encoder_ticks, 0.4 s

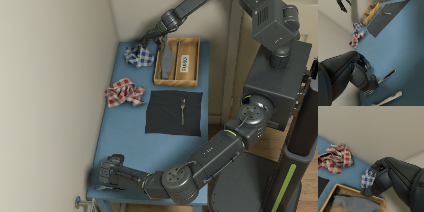R joints 114 34 -124 94 -107 48 -114, 617 -141 982, 0 0 -100, 100 9 0, 54, tips 13 6 105, 18 73 105, 3 73 105, -10 73 102, -23 75 92. L joints 84 70 -109 76 135 -50 -87, 511 404 841, 9 3 -100, -37 93 0, 12, tips 14 -22 91, 14 -57 92, 5 -36 62, -8 -34 55, -18 -33 50. Torso joints 698. Base. Camera -14 917 2154, 31 -52 -79, -90 -42 -8
3343,2432,639,3120,834,2593,745,54,13,6,105,18,73,105,3,73,105,-10,73,102,-23,75,92,3007,2845,809,2915,3581,1478,1059,12,14,-22,91,14,-57,92,5,-36,62,-8,-34,55,-18,-33,50,698,0,0,2048

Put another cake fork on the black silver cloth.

3343,2432,639,3120,834,2593,745,54,13,7,105,18,72,105,3,73,105,-10,73,102,-23,74,92,2949,2792,832,2804,3632,1460,979,11,14,-22,91,14,-57,92,5,-37,62,-8,-34,55,-18,-33,50,698,0,0,2048
